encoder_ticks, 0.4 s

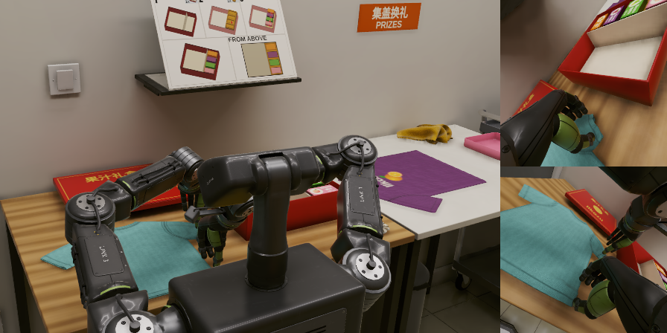R joints 120 35 -97 133 79 -87 99, 377 -80 43, 0 -1 -100, 100 -1 0, 34, tips 15 22 124, 21 72 125, 4 71 125, -12 72 121, -28 74 109. L joints 103 -1 -91 66 80 -63 38, 565 -140 45, 1 -1 -100, -83 55 -2, 38, tips 15 -20 124, 21 -73 125, 4 -73 125, -13 -74 122, -28 -75 110. Torso joints 242. Base. Camera -644 434 731, 80 -47 -37, -50 -87 4
3413,2443,946,3558,2942,1063,3173,34,15,22,124,21,72,125,4,71,125,-12,72,121,-28,74,109,3225,2039,1009,2796,2963,1335,2484,38,15,-20,124,21,-73,125,4,-73,125,-13,-74,122,-28,-75,110,242,0,0,2048

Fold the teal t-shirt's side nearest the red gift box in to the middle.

3412,2439,946,3555,2942,1063,3174,34,15,22,124,21,72,125,4,72,125,-12,72,121,-28,74,109,3225,2042,1010,2799,2963,1335,2483,38,15,-20,124,21,-73,126,4,-73,125,-13,-73,121,-28,-75,110,242,0,0,2048
